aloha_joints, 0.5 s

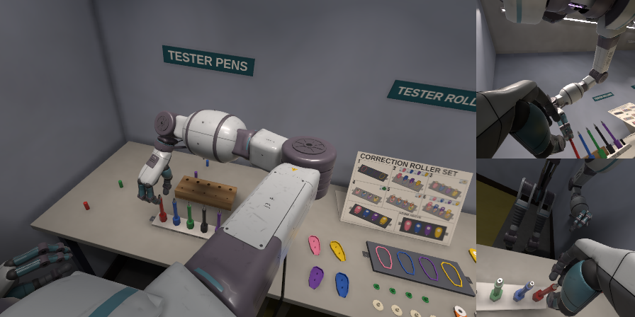R joints 112 25 -98 98 120 -79 -89, 576 42 991, 10 -3 -99, -91 41 -10, 22, tips 21 37 153, 33 79 154, 9 80 154. L joints -36 9 16 137 147 -50 -123, 293 176 967, 78 -57 -26, -21 15 -96, 30, tips 22 -33 154, 30 -83 155, 6 -84 154. Torso joints 488. Base. Camera 74 -304 1598, 79 13 -60, 23 -97 8
[-0.620, 0.158, 0.278, 2.394, 2.561, -0.865, -2.147, 0.25, 0.022, -0.033, 0.154, 0.030, -0.083, 0.155, 0.006, -0.084, 0.154, 1.949, 0.443, -1.711, 1.712, 2.096, -1.379, -1.546, 0.19, 0.021, 0.037, 0.153, 0.033, 0.079, 0.154, 0.009, 0.080, 0.154, 0.488, 0.000, 0.000, 0.000]

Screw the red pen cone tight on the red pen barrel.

[-0.620, 0.159, 0.277, 2.395, 2.560, -0.864, -2.147, 0.25, 0.022, -0.033, 0.154, 0.030, -0.083, 0.154, 0.006, -0.083, 0.154, 1.988, 0.267, -1.772, 1.676, 1.953, -1.767, -2.376, 0.16, 0.021, 0.040, 0.153, 0.033, 0.076, 0.154, 0.009, 0.077, 0.154, 0.487, 0.000, 0.000, 0.000]
